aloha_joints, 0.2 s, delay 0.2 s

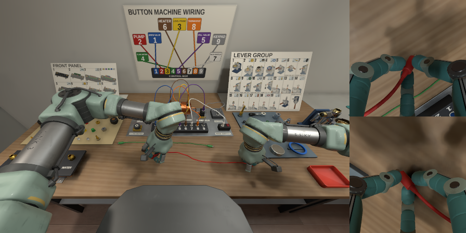R joints 84 58 -102 129 -148 117 123, 371 -335 17, 0 -30 -95, 1 95 -30, 14, tips 0 -18 145, 12 7 146, -11 6 146. L joints 89 17 -94 118 -137 130 145, 376 82 79, -1 29 -96, 0 96 29, 9, tips 0 15 144, 9 -6 145, -10 -7 145. Torso joints 308. Base. Head 0 42. Camera 108 -2 549, 74 0 -68, 0 -100 0
[1.550, 0.289, -1.637, 2.055, -2.383, 2.275, 2.525, 0.06, 0.000, 0.015, 0.144, 0.009, -0.006, 0.145, -0.010, -0.007, 0.145, 1.472, 1.019, -1.781, 2.244, -2.580, 2.045, 2.155, 0.10, 0.000, -0.018, 0.145, 0.012, 0.007, 0.146, -0.011, 0.006, 0.146, 0.308, 0.000, 0.000, 0.000, -0.001, 0.741]

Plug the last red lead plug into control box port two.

[1.550, 0.289, -1.637, 2.055, -2.383, 2.275, 2.525, 0.00, 0.000, 0.011, 0.142, -0.007, -0.001, 0.136, 0.006, -0.003, 0.136, 1.482, 1.027, -1.776, 2.248, -2.570, 2.049, 2.146, 0.00, 0.000, -0.010, 0.142, 0.003, 0.002, 0.140, -0.002, 0.001, 0.140, 0.308, 0.000, 0.000, 0.000, -0.003, 0.741]
